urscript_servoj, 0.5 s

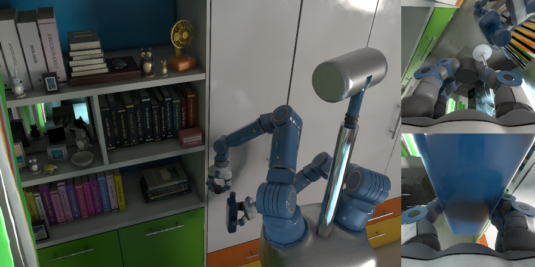R joints 16 106 22 74 63 35 -81, 411 192 21, 3 97 -26, 100 -3 0, 67, tips 0 -46 116, 15 43 117, -16 43 117. L joints -40 73 -76 111 58 51 -3, 417 270 209, -12 10 -99, -60 -80 0, 23, tips 0 24 115, 16 -22 117, -16 -21 117. Torso joints 423. Camera -835 635 1315, 83 -19 -53, -22 -98 0
servoj([0.2772, 1.8431, 0.3780, 1.2957, 1.1031, 0.6178, -1.4103]) # right
rq_move(107) # right
set_thumb([0.000, -0.046, 0.116]) # right
set_index([0.015, 0.043, 0.117]) # right
set_middle([-0.016, 0.043, 0.117]) # right
servoj([-0.6910, 1.2752, -1.3233, 1.9447, 1.0113, 0.8981, -0.0538]) # left
rq_move(205) # left
set_thumb([0.000, 0.024, 0.115]) # left
set_index([0.016, -0.022, 0.117]) # left
set_middle([-0.016, -0.021, 0.117]) # left
set_torso([0.423])

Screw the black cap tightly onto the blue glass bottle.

servoj([0.2788, 1.8395, 0.3796, 1.3020, 1.1048, 0.6153, -1.4127]) # right
rq_move(139) # right
set_thumb([0.000, -0.020, 0.109]) # right
set_index([0.016, 0.022, 0.112]) # right
set_middle([-0.015, 0.022, 0.112]) # right
servoj([-0.8582, 1.3467, -1.3375, 2.0850, 1.1532, 1.0027, 0.4915]) # left
rq_move(237) # left
set_thumb([0.000, 0.017, 0.112]) # left
set_index([0.015, -0.015, 0.114]) # left
set_middle([-0.015, -0.015, 0.114]) # left
set_torso([0.422])
